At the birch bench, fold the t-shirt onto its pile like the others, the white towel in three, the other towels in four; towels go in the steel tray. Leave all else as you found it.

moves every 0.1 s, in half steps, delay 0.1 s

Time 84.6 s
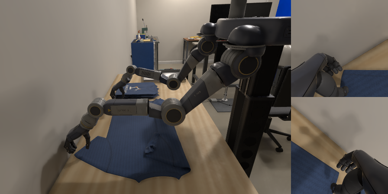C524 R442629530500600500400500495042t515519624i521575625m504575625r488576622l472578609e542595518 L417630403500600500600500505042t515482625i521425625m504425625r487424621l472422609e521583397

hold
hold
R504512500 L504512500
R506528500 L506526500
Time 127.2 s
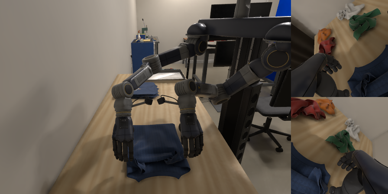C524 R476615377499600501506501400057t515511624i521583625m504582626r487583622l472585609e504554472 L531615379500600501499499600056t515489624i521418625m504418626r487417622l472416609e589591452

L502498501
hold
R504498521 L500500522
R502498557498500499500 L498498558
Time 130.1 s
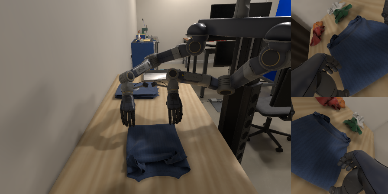C524 R474622444500600500508500400057t515511624i521583625m504582626r487583622l472585609e507563536 L526622446500600500503500600056t515489624i521418625m504418626r487417622l472416609e605586468

R504514506494502500500t500505500i500497500m500498499 L502514505494498500500t500495500i500502500m500501500
R506526511487502499500t500504500i500497501m500497500 L500526511487498501500t500496500i500503500m500503500l500503500
R505530513485502500500t500503500 L499530513484498502500t500497500i500502500
R505530513485502500500t500507499i500496500m500498500 L499530513487496501500t501493499i500504499m500503499
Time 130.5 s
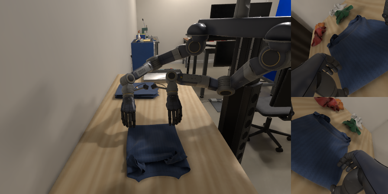C524 R475627445501600492507492401049t515515624i521580626m504579625r487579622l472581609e512570539 L526627448500600492501508600049t515485624i521421625m504421626r487421622l472419609e604586467

R505528509t500502500i500498500m500499500 L501530509491498501500t500500501i500501500m500501500
R503526503t500498500 L502528505497500501500t500502500i500499500
R502526501i500501500 L503526499
R504524500e502508494 L503522497
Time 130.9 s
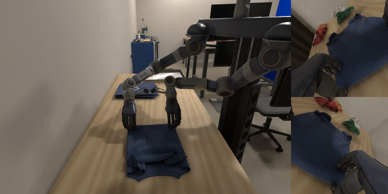C524 R475634447501599488506488401047t515516624i521578626m504578625r487579622l472581609e515575539 L526634449500599488500512599048t515485624i521422625m504422626r487421622l472419609e603587466

R504514500t500499500e501502498 L503514499
hold
hold
hold
hold
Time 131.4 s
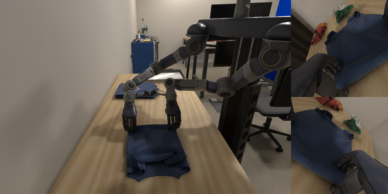C524 R475636447501599488506488401048t515515624i521578625m504578625r487579622l472581609e516575539 L526635449500599488500512599049t515485624i521422625m504422626r487421622l472419609e603587466

hold
R502498496
hold
Rm501500500
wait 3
R503500499 L503500499i499501500
R503502499m499500500 L503504499
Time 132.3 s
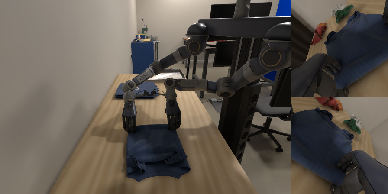C524 R475635446501599488506488401048t515515624i521578625m505578625r487579622l472581609e515575538 L526635449500599488501512599049t515485624i521422625m504422626r487421622l472419609e603588466

R503502499 L503506499
R503502499 L503504499
R503502499m500501500 L503504499
R503502499
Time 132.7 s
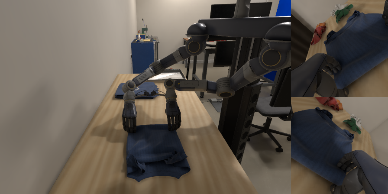C524 R475636446501599488506488401048t515515624i521578625m504578625r487579622l472581609e515576538 L526636449500599488501512599048t515485624i520422625m504422626r487421622l472419609e603588465

R503502499 Li501500500
R503502499
R503504499 L503504499
hold
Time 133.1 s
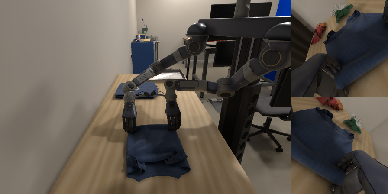C524 R475637446501599488506488401048t515515624i521578625m504579625r487579622l472581609e516576538 L526637449500599488500512599048t515485624i521422625m504422626r487421622l472419609e603588465

Lm500500499
Rm500500501
Li500500501
Ri499501500
Lt500499500
Rt500503500i500497500m500496500r500496500l500497500 Lt500496500i500504500m500502501r500504500l500505500
Rt500505500i500495500m500495500r500495500l500495500 Lt500495500i500506499m500504500r500505500l500506500
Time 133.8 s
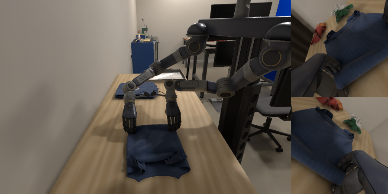C524 R475637446501599488506488401047t515516624i520578625m504578626r487579622l472580609e516576538 L526637449500599488500512599047t515484624i521422626m504422625r487422622l472420609e603588465

R502500496m500495500r500495500 L502502496i500507499m500504500r500505500l500506500
R502500494t500504500i500495500m500494500r500494500l500495500 L502502494t500496500m500505500r500505500l500506500
R502502494t500504500i500495500m500495500r500494500l500495500 L502502494t500496500i500505500m500504500r500505500l500506500
Ri500495500m500495500r500494500l500495500 L504502495i500505500m500504500r500505500l500506500
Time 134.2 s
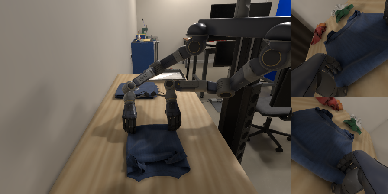C524 R475637445501599488506488401037t515520624i521572625m504572626r487571622l472574609e515576537 L526637448500599488500512599038t515480624i521427625m504427625r487428622l472429609e603588465

R502504496t500504500i500495500m500494500r500494500l500495500 L502504494t500496500i500505500m500505500r500505500l500505500
R502504494t500504500i500494500r500494500l500495500 L502504494t500496500i500505500r500505500l500505500
R502504494t500505500i500494500m500494500r500494500l500495500 L502504494t500496500i500506500m500504500r500505500l500505500
R502506496t500505500i500494500m500494500r500494500l500495500 L502504494t500495500i500506500m500505500r500505500l500505500
